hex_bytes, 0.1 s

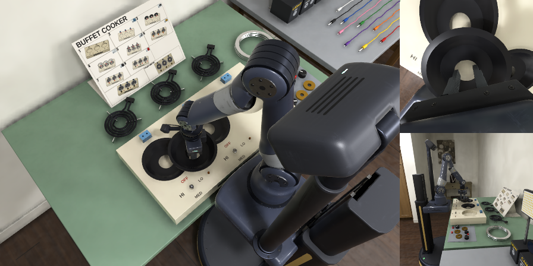R -26 990 496, 0 100 -1, -18 1 98, 32. Base. Camera 1118, 0 87 50, 100 0 0

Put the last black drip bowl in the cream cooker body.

7158C57F2800800800AD5800800800
